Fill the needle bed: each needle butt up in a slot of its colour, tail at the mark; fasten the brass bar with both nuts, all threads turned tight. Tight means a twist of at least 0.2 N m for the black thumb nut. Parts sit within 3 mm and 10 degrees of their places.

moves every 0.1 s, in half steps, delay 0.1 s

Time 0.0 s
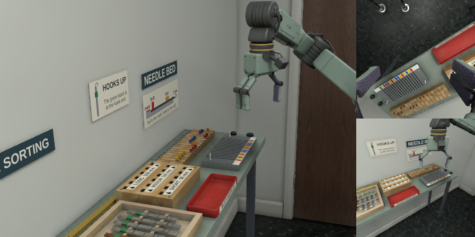C516 R554574535500600500418500443120e608545600

hold
B500500504
B502501513
B504501527
B506502540
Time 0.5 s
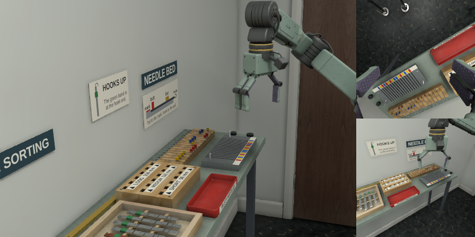C516 R551573531500600500420500440120e603545598

B507502552
B508503562
B509503568
B509504572
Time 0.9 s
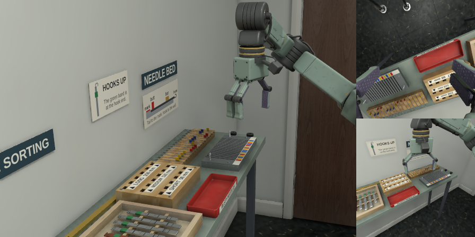C516 R542574510500600500432500427120e581545585

B509504574
B510504575
B510503572
B508503564
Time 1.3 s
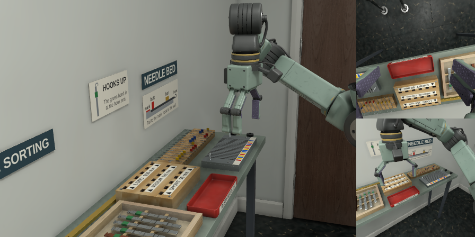C516 R535574483500600500449500414120e557545564

B507503556
B506502546
B505501534
B503501521
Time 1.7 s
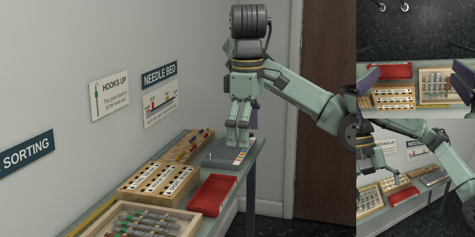C516 R534574465500600500462500408120e545545548

hold
hold
hold
hold
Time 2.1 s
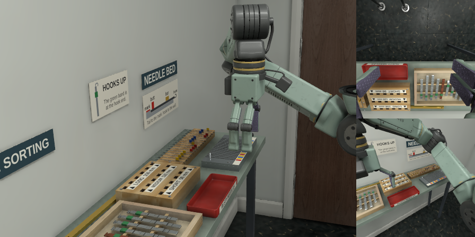C516 R534574463500600500463500407120e544545547

hold
R498502518500500500460
R495506541500500500460
R491510573500500500460
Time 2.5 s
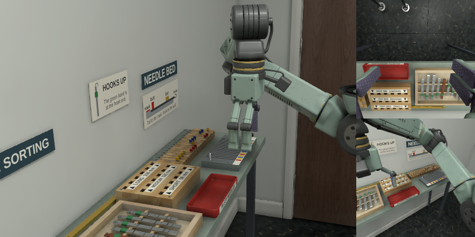C516 R533574467500600500463500407114e545547550

R489512597500500500460e554512584
R488514610500500500460e573508594
R488514616500500500460e587502591
R488514613501500499460e591498579
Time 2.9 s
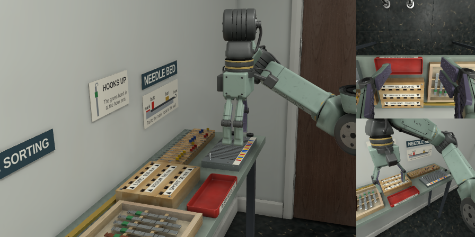C516 R531577489500600499463499407080e558550568

R486514614501502499460e591500570
R488514613503502500460e590502560
R488514616501500501460e586510553
R488514616500500500460e589504545
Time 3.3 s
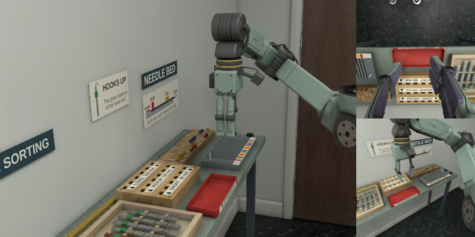C516 R529580510500600500462500407048e573550579

R486514612500500500466e582504535
R486514612e579498526
R486514614e571498520
R488514616e552514519
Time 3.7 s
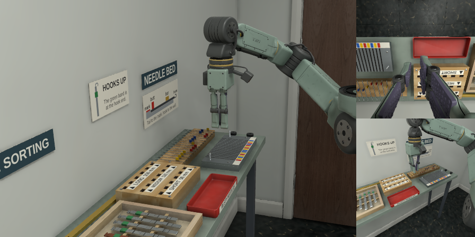C516 R526583536500600499462499407009e594551588

R488514616e534542523
R486514612
R486514612
R488514610
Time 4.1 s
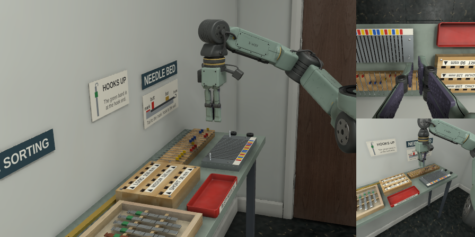C516 R523586558500600499462499407009e599558592

R486516612503502500500
R486516614
R485514613
R485514613
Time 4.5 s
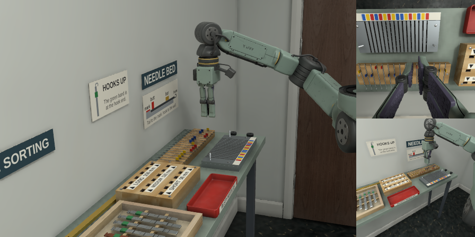C516 R521589584500600499462499408009e603564594

R485514613
R485514610
R485516610
R485520610
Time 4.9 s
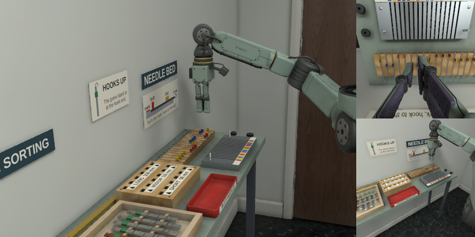C516 R518592605500600499462499408009e602565594

R485526607
R489538583503502500500e462548501
R493534541e473564504
R496520510501502501500
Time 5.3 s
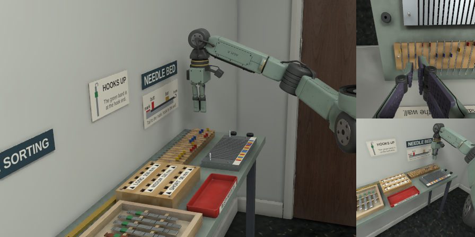C516 R517599625500600499461499408009e594572594

hold
hold
hold
hold
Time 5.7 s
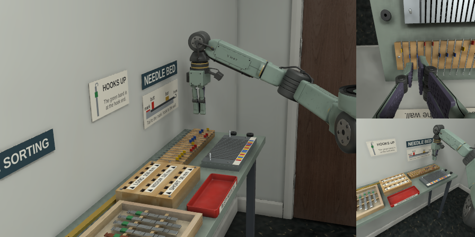C516 R516599625500600500460500408009e594573594

R499500499
hold
R499500496 B500499500
R500500492 B501497500
R502500490 B502495500
R502500487 B503494500
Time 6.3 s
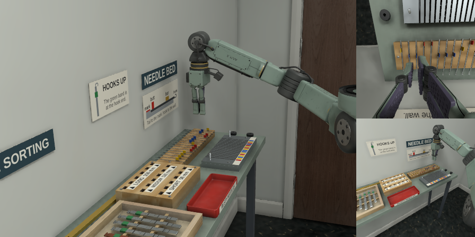C516 R516599625500600500460500408009e594573594

R502500484 B504493500
R500500480 B505491500
R500500477 B505489500
R502500473500500500500 B505488500
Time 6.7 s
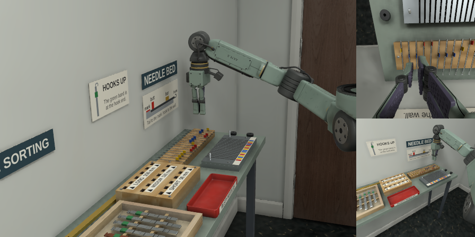C516 R516599625500600500460500408009e595574600

R503500472 B506487500
R502500470 B507486500
R500502469 B507485500
R502500467 B507485500
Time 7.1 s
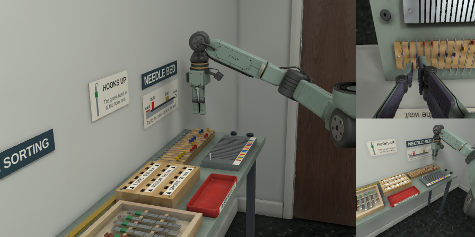C516 R516599625500600500461500408009e597576606

R503500466 B507485500
R502500467 B507485500
R503500466 B507485500
R503500469 B507485500
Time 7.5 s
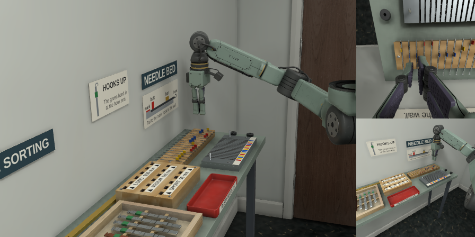C516 R516599625500600500460500408009e597577614

R502500470 B507486500
R500500469 B506486500
R500500472e506496500 B506488500
R502498476 B505489500
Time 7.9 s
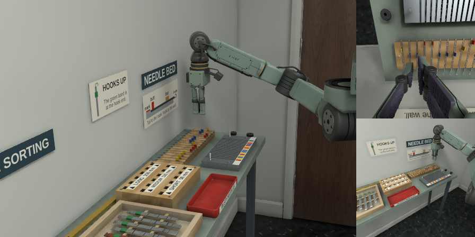C516 R516599625500600500460500408009e598577620

R502498479 B505490500
R502500482 B504491500
R502500484 B504492500
R502500487 B503494500
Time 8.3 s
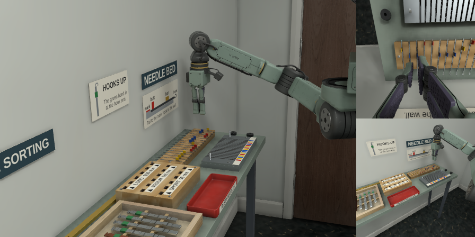C516 R516599625500600500460500408009e598577625

R502500490 B502496500
R500500494
hold
hold
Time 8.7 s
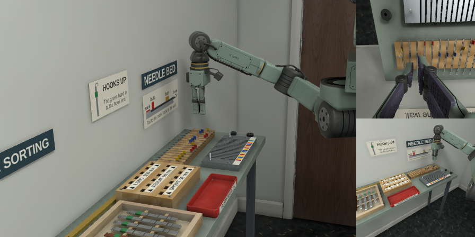C516 R516599625500600500460500408009e598577626

Re506492500
Re516468499
Re524446496
Re524440493
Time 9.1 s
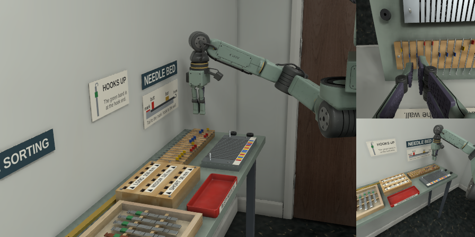C516 R516599625500600500460500408009e601571625

Re523436489
Re521440487
hold
hold
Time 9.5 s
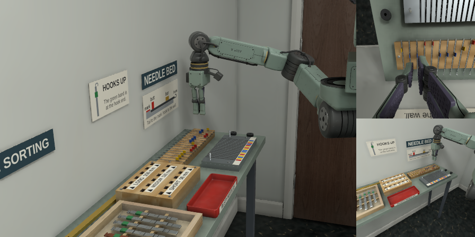C516 R516599625500600500460500408009e604560623

hold
R500508511
R501516521
R501530524500498500500
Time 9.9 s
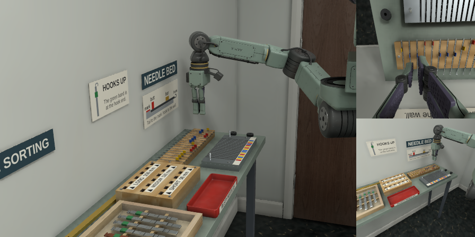C516 R516600626500600500460500408009e604561624

R500538517
R500534508
R500522503
R500510500
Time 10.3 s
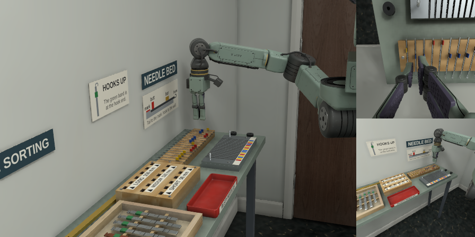C516 R516606630500600500461500408009e605564624

hold
hold
R500512500
R500526500
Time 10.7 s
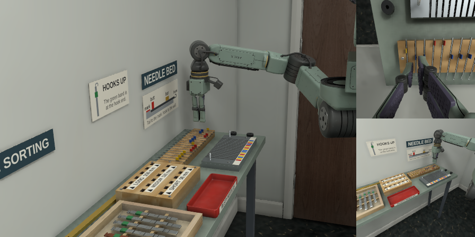C516 R516608630500600500461500408009e605565625

R500536500
R500538500
R501536499e506510503
R501530499
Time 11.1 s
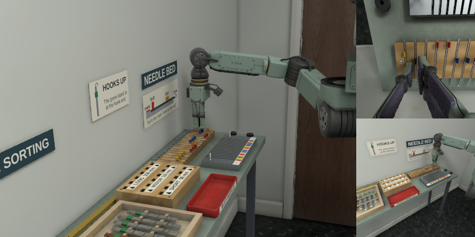C516 R516615629500600500461500408009e606568625

R500516500
hold
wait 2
R500500500500500500491
hold
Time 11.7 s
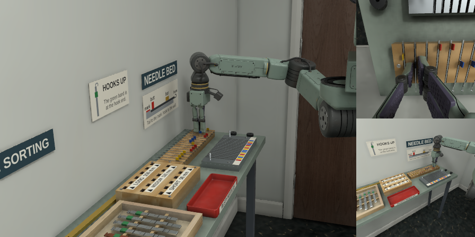C516 R516618629500600500461500408009e606569626

hold
hold
R500488500
R500464500
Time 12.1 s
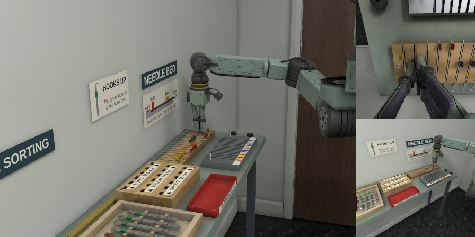C516 R516618629500600500461500408001e606569626

R514454492
R536466476
R560482461
R580492447
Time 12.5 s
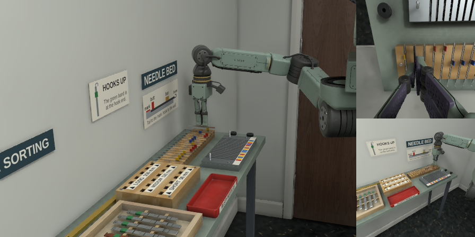C516 R521611626499600501461500408001e612565625

R593498437
R594502436
R581508443
R557518461
